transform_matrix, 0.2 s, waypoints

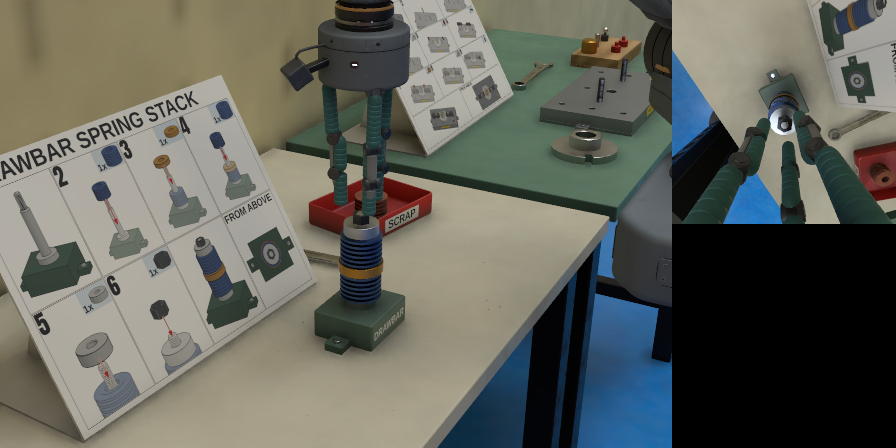R 440 199 179, 0 0 -100, 96 29 0, 34. Camera -71 1151 631, 45 -79 -41, -87 -50 0
matrix: -0.286 0.958 0.001 0.440 0.958 0.286 0.002 0.199 0.001 0.002 -1.000 0.179; gripper: 0.034

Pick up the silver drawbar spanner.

matrix: -0.409 0.913 0.001 0.444 0.913 0.409 0.002 0.196 0.001 0.002 -1.000 0.189; gripper: 0.054
